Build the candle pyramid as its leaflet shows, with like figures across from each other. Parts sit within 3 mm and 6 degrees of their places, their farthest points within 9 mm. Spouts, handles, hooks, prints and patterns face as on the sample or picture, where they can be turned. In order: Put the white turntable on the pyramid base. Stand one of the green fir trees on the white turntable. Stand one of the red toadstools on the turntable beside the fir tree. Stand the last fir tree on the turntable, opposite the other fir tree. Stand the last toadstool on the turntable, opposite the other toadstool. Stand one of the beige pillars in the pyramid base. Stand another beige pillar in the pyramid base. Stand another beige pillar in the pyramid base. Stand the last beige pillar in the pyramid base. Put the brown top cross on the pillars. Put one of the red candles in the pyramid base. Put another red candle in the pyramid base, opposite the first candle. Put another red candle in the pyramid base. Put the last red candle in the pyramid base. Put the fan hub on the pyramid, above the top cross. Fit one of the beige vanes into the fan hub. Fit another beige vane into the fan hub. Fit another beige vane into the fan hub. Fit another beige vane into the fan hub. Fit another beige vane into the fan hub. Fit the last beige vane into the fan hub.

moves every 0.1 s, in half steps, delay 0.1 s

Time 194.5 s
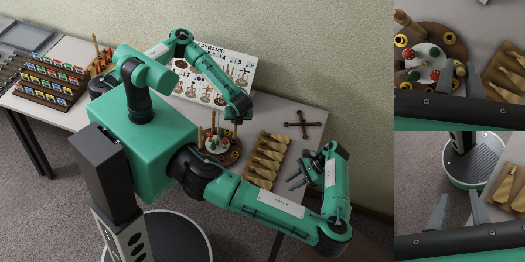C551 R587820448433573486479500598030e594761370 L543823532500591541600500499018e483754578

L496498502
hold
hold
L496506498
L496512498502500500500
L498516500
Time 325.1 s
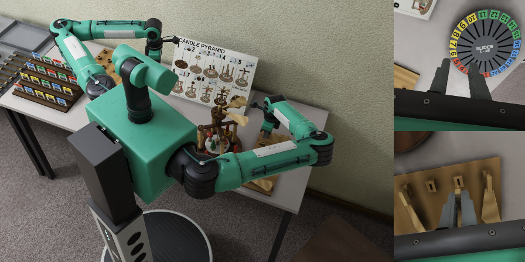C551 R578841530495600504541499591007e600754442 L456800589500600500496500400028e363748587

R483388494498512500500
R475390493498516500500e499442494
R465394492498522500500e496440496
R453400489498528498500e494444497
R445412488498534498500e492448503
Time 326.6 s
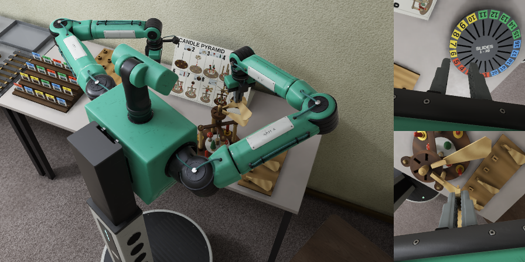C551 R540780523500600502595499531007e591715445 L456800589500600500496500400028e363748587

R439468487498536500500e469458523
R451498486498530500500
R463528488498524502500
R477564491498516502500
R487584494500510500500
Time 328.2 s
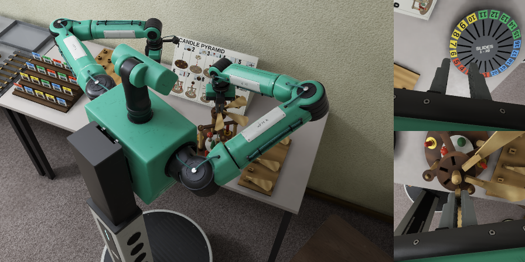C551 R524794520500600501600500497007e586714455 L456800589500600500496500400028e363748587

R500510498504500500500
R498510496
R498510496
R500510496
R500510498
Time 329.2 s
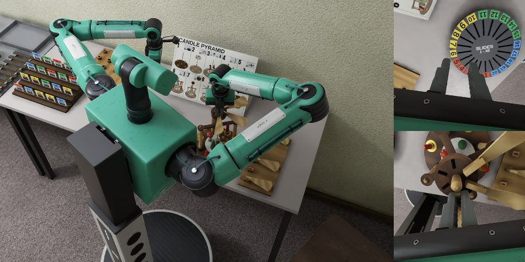C551 R524799520500600504600500496007e587716456 L456800589500600500496500400028e363748587

R500514496
R500498498
hold
hold
hold
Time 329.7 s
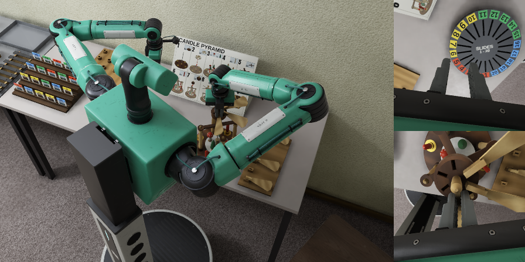C551 R524800520500600503600500495007e587717457 L457800589500600500496500400028e363748587

hold
hold
R500500496502504500500
R500500496502508500510
R500500496500506500506
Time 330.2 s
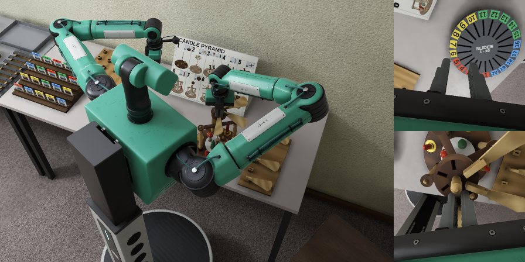C551 R524800520500600504600500494007e587717456 L456800589500600500496500400028e363748587

hold
hold
R500494498
R500478498
R500456496
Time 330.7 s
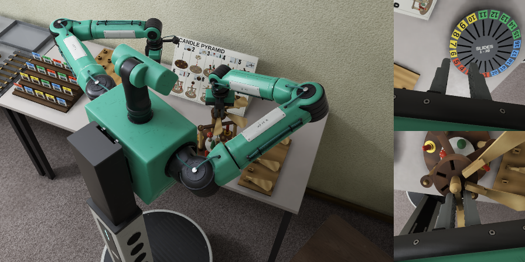C551 R524799520500600503600500492013e587716456 L456800589500600500496500400028e363748587

R500428496
R502408498
R514408502502494500500
R526426503502486500500
R542462505500478500500e511498475
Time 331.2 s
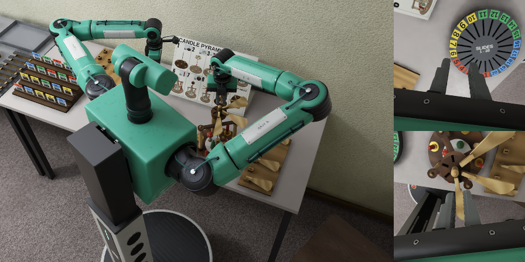C551 R526778520500600504600500497013e586708449 L456800589501600500496500400028e363748587

R555496508500472500510
R565530512500468500500
R573554512502464500500
R575568511502462500500
R573574510502462500500
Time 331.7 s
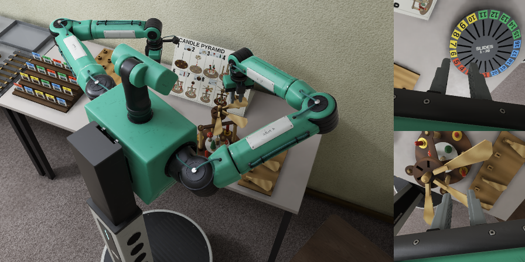C551 R544786524498600504596500527023e593719443 L457800589500600500496500400028e363748587

R571574510502462500500
R571574510502462500500e517552490
R573572512502462500500
R571572512502462500500
R571572514502462500500
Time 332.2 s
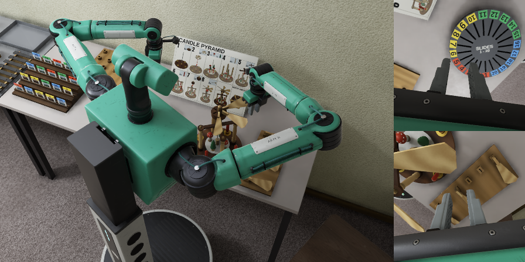C551 R562805527496600504583501556023e598731441 L456800589500600500496500400028e363748587

R569574516502462500500
R564574520502462500500
R560572525502462500500
R549566532502464500500
R536562536504468500500e490542537
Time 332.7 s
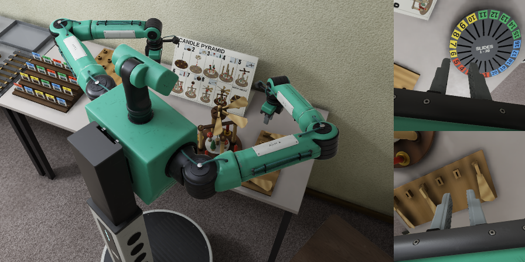C551 R581827534494600503556501583023e599748444 L456800589500600500496500400028e363748587

R522570539502472500500e482542548
R512578536502478498500
R503570523502488498500
R501550506
R500524498
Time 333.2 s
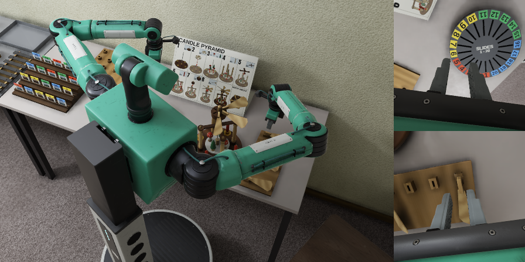C551 R584845542494600503541500591023e596758453 L456800589500600500496500400028e363748587

hold
hold
R498498498
R498502498
R498514498500498500500
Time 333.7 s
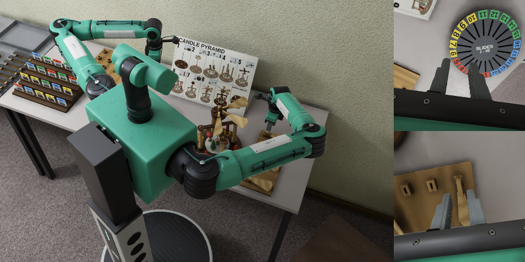C551 R584846542494600504542499591023e595759453 L456800589500600500496500400028e363748587

R496530498
R496542498
R500546498
R500538498500500500500
R498522498
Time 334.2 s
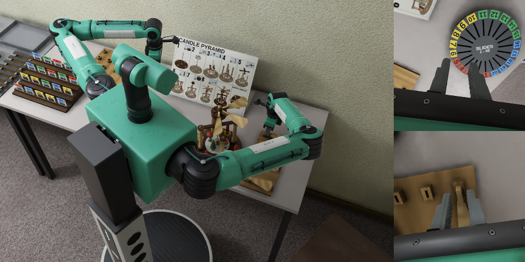C551 R584856542494600503541500591023e594765455 L456800589500600500496500400028e363748587

R498510496
R500502496500500500500
hold
R500498498500500500477
hold
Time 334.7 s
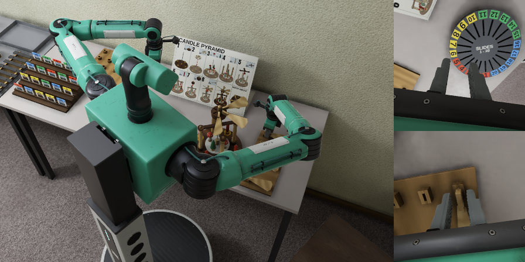C551 R584858542494600503541500591015e593766455 L456800589500600500496500400028e363748587

hold
hold
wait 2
R500492498
R500484498
R498474498
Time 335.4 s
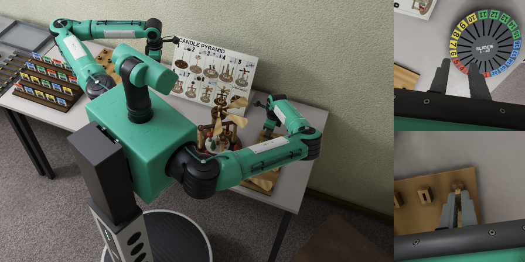C551 R584857542494600503541500591007e594766455 L456800589500600500496500400028e363748587

R498462496
R500440496
R500418496500502500500
R497402492500506500500e509442489
R492396483500510500500
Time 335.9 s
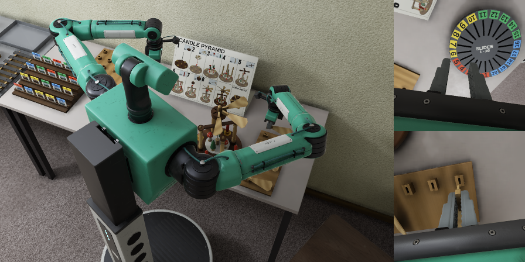C551 R584842542494600503542500591007e595759453 L456800589500600500496500400028e363748587

R483398470500520500500
R477406457498528500500
R474426449498534500500
R472446446498536500500
R470458444498538500500
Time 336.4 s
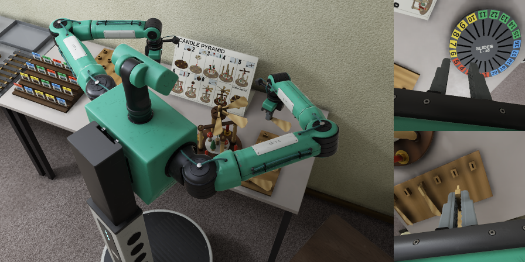C551 R577817531496600504564500576007e600741440 L456800589500600500496500400028e363748587

R468462444498538500500
R468464442500538500500
R470466442500538500500e502472462
R470466444498538500500
R470464444498538500500
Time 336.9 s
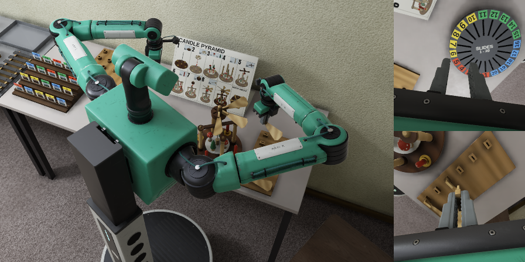C551 R570809518498600505585499552007e601735430 L456800589500600500496500400028e363748587

R470464444498538500500
R468464448498538500500
R467466454498538500500
R466466460498538500500
R465464468498538502500
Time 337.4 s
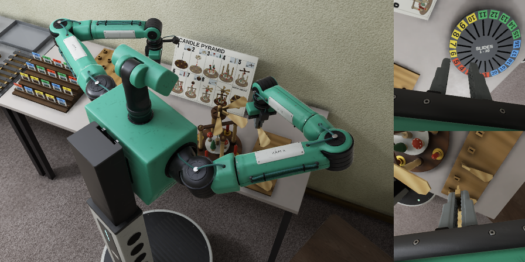C551 R561800505500600504598500519007e601729421 L456800589500600500496500400028e363748587

R465464476498538500500e492468497
R462466481498538500500
R459464489498536500500
R458464497500538500500
R459466505500538500500
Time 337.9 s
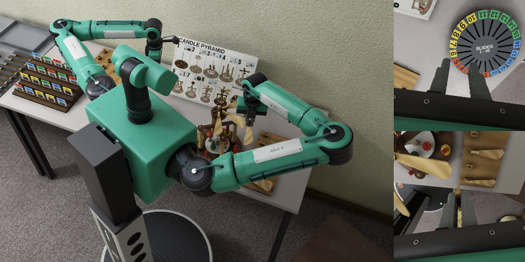C551 R550789500501600503598500480007e598719421 L456800589500600500496500400028e363748587

R458466513498538500500
R456464519498538502500
R453464527500538502500e474460547
R454466531500538500500
R454464535500538500500
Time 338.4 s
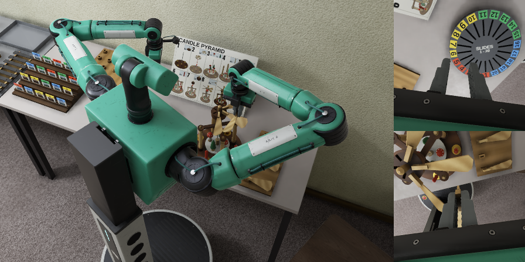C551 R538780507501600501585500447007e592709433 L456800589500600500496500400028e363748587

R451466537500538500500
R451466537500538500500
R453466537500538502500
R453474537500538502500
R454488535500536500500
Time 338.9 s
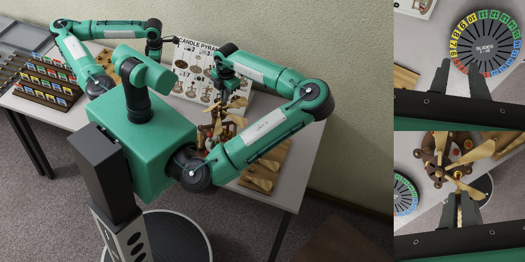C551 R525772517501600500561500420007e582700447 L456800589500600500496500400028e363748587

R460514530500530500500e466484548
R469542523500524500500
R481572512500516502500
R491588505502508500500
R496576500502504500500
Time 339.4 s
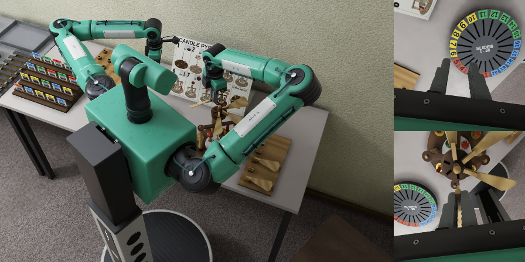C551 R518785524500600500544499410007e577702459 L456800589500600500496500400028e363748587

R498552496
R498526496
hold
hold
hold
R502500496
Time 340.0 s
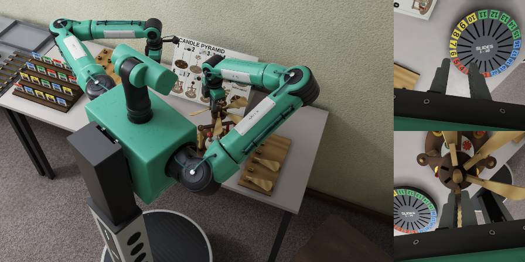C551 R517793524500600500543500410007e577705461 L456800589500600500496500400028e363748587

R502504496502500498500
R500508496502500496500
R498510496502502496500
R500510496500502496500
R500510498
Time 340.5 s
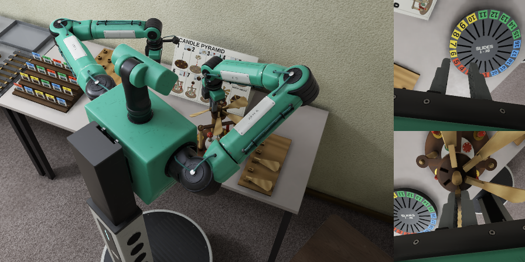C551 R518795524502600501543500410007e577704462 L456800589500600500496500400028e363748587

R500510498
R500510496502498500500
R500510496
R500510496500496500500
R498514496
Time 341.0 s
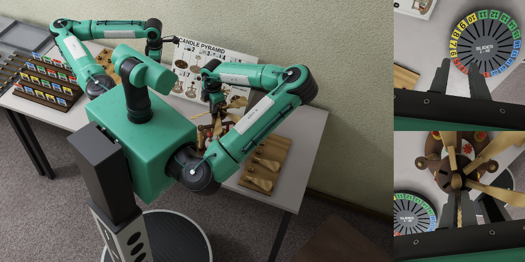C551 R518797524503600502543500410007e577705463 L456800589500600500496500400028e363748587

R498516496500496500500
R500516496500496500500
R500516496
R500516496
R500514498
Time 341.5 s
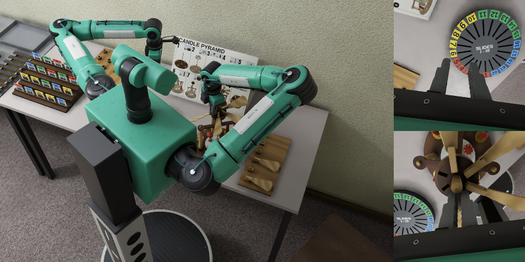C551 R518800523504600502546500411007e577707465 L456800589500600500496500400028e363748587

R500498498
hold
hold
hold
R500500496
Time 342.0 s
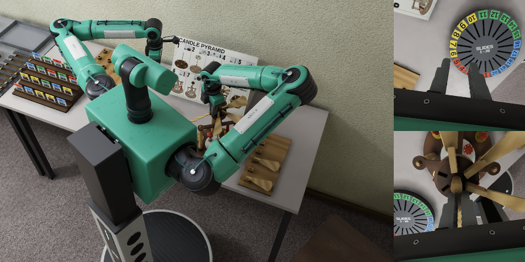C551 R518800524503600502546500411007e577707465 L456800589500600500496500400028e363748587

hold
hold
R500500496500504500500
R500500496500508500510
R500500496500508500506
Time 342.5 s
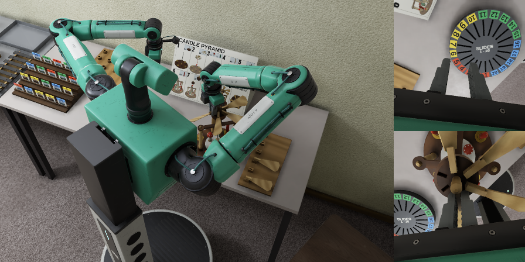C551 R518800524503600502544500410008e577707464 L456800589500600500496500400028e363748587

hold
hold
R500494498
R500478498
R500460496
